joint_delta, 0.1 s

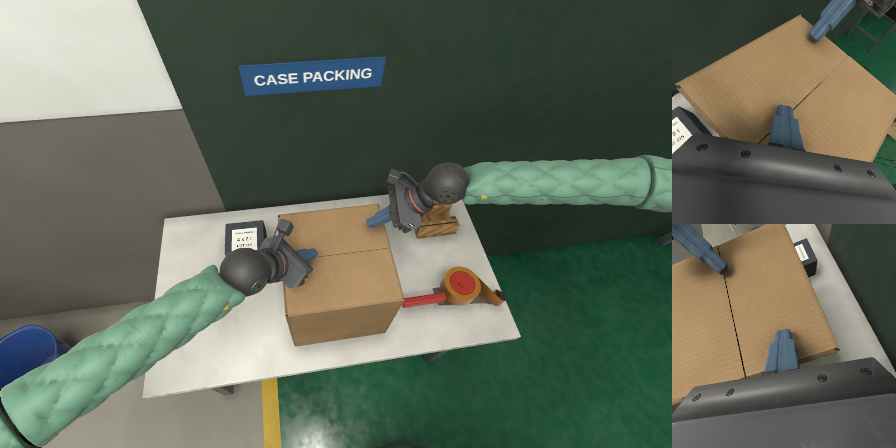R joints 106 39 -110 110 -70 35 -17, 760 17 294, 15 66 -74, 98 -22 0, 0. L joints 113 63 -119 124 -84 29 -4, 707 182 294, 38 -65 -66, -86 -50 0, 0. Torso joints 626. Camera 344 235 1014, 51 -15 -85, -24 -97 3

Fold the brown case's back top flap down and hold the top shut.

R500498498497498500502500 L500499499499501502498500
